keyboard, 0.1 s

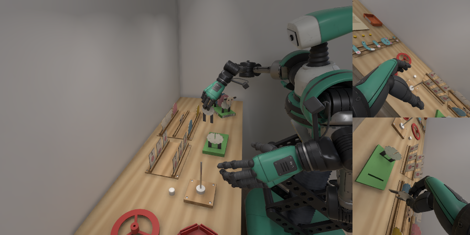R 148 417 917, -28 90 34, -64 9 -77, 0, tips 16 41 123, 21 55 122, 5 54 120, -10 40 66, -21 39 60. L 150 325 405, -38 45 80, 84 -20 51, 96, tips 15 12 123, 21 -106 124, 4 -106 125, -13 -107 122, -28 -104 102. Base. Camera 561, -2 45 89, 100 4 0

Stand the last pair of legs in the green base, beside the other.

R> d7 f4 s13 q4
